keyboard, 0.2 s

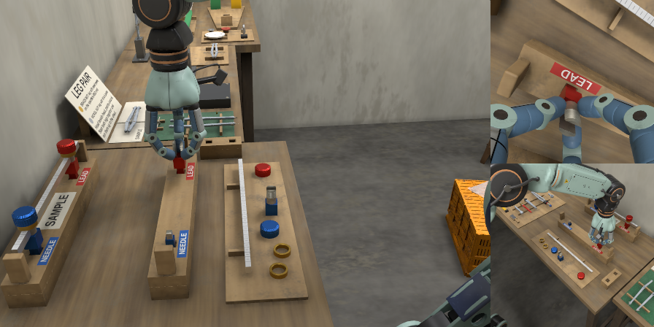R -128 390 722, -1 100 -3, 4 -3 -100, 13, tips 0 -15 145, 12 7 145, -13 7 145. Camera 477, -2 50 86, 100 3 0

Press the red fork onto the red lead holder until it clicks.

> r12 x13 thumb 0 -2 1 index 3 2 1 middle -4 1 1
